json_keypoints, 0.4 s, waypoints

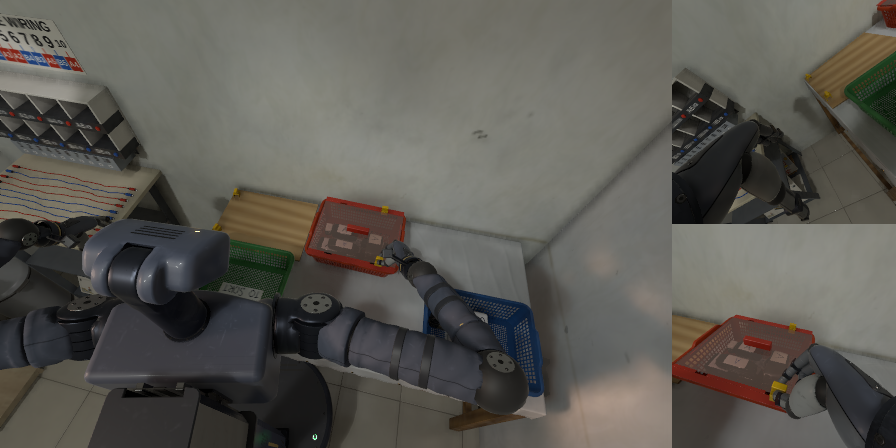R 360 -416 909, 20 47 -86, 95 -32 4, 1, tips 15 36 124, 16 59 125, 7 45 64, -10 43 57, -22 42 51. L 360 411 992, 0 0 -100, -98 20 0, 96, tips 15 12 123, 21 -106 124, 4 -106 125, -13 -107 122, -28 -104 102. Base. Camera -150 -250 1780, 60 -2 -80, -1 -100 2
{"right": {"points": [336.3, -472.3, 1011.8, 349.7, -412.5, 908.1, 369.9, -419.3, 908.9], "thumb": [15.4, 35.6, 123.9], "index": [15.7, 58.9, 125.5], "middle": [7.0, 45.0, 63.7], "ring": [-10.0, 42.8, 56.8], "little": [-21.8, 41.8, 51.1]}, "left": {"points": [359.4, 411.8, 1112.1, 302.7, 423.1, 992.0, 416.3, 399.6, 992.2], "thumb": [15.1, 12.0, 123.1], "index": [21.1, -105.7, 124.2], "middle": [4.0, -106.2, 125.3], "ring": [-12.5, -106.9, 121.5], "little": [-28.1, -104.4, 102.2]}, "base": [0.0, 0.0, 0.000]}

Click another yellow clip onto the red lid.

{"right": {"points": [332.5, -477.1, 992.2, 345.9, -417.6, 888.4, 364.9, -423.9, 889.2], "thumb": [15.4, 42.2, 122.0], "index": [16.7, 51.5, 123.2], "middle": [6.9, 44.5, 63.2], "ring": [-10.1, 42.9, 56.9], "little": [-21.1, 41.0, 51.8]}, "left": {"points": [359.8, 411.8, 1112.0, 303.1, 423.1, 991.9, 416.7, 399.6, 992.1]}, "base": [0.2, -0.1, 0.000]}
